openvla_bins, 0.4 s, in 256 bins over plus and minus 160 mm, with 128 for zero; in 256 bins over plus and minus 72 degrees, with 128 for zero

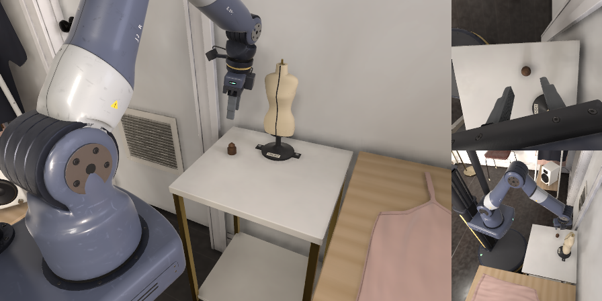R 21 -114 850, -10 79 61, 25 -57 78, 46. Base. Camera 507, -5 -84 -54

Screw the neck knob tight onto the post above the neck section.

124 171 158 120 126 111 107 128 128 128
